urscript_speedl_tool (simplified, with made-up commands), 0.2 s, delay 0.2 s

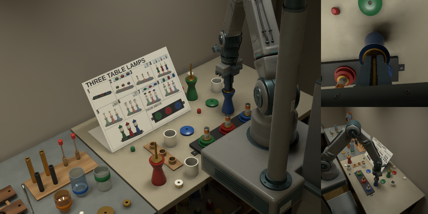R 212 984 1519, -1 100 0, 79 1 61, 8. Base. Camera 1899, -4 57 82, 100 7 0

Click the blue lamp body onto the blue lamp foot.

speedl(in_tool([-0.125, 0.020, -0.172, 0.00, 0.00, 0.00]), a=5)
rq_move(255)
set_base([0.000, 0.000, 0.00])
